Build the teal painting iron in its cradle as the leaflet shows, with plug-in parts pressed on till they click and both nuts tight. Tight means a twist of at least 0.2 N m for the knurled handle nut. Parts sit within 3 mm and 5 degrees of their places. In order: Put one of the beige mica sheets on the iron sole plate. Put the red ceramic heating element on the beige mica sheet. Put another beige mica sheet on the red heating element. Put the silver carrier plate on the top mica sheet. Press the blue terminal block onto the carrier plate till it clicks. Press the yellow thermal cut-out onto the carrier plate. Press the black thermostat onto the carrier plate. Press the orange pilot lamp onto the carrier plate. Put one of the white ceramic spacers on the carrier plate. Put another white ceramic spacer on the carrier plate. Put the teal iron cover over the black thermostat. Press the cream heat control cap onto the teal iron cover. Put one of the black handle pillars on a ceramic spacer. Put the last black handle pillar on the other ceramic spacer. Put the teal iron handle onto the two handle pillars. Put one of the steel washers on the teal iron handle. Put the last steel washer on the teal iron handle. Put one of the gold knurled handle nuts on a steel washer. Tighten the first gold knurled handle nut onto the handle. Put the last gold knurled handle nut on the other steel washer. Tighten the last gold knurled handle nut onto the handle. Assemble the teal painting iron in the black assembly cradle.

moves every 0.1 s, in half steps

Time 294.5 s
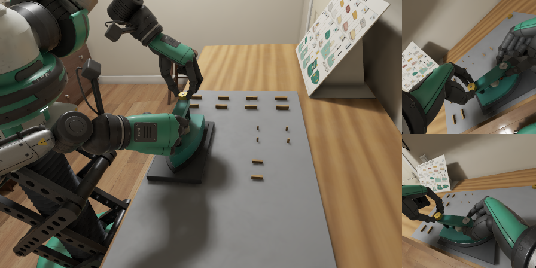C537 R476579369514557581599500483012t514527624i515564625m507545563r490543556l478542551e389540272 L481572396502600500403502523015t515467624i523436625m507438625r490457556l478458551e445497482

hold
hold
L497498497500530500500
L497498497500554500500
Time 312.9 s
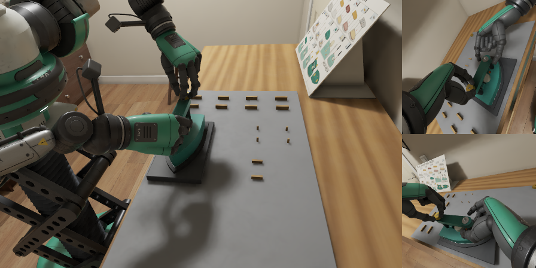C537 R476579369514557581599500483026t516518624i515575626m507544574r490540564l479539559e389540272 L481573395501600499432501573012t517467623i524442624m505437626r490457556l478458551e443509495

Rr500500502
Rr500500502
R500498500r500500502
R498492492
R497488486
hold
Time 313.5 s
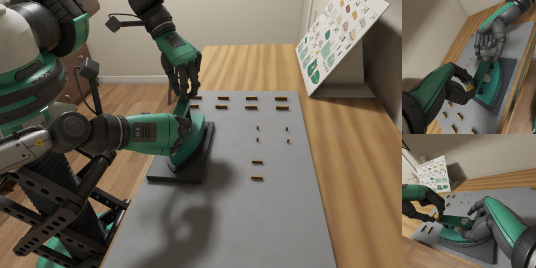C537 R476578368514557581599500483026t516518624i515575626m507544574r490540566l478539560e388539272 L481573395501600499432501573012t517467623i524442624m505437626r490457556l478458551e443509495

hold
hold
hold
Rt499497501i500505501m499499504
Rt499488502i502514502m499504523
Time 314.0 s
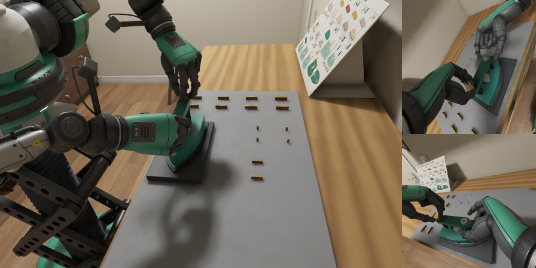C537 R476578367514557581599500483029t515517625i515578626m506543577r490540566l478539560e387539272 L481573395501600499432501573012t517467623i524442624m505437626r490457556l478458551e443509495

Rt500477501i505524500m498528544 Li499506498
Rt500475498i506523498m499552544
Rt500481497i506516497m500551527
Ri504508498m503537508
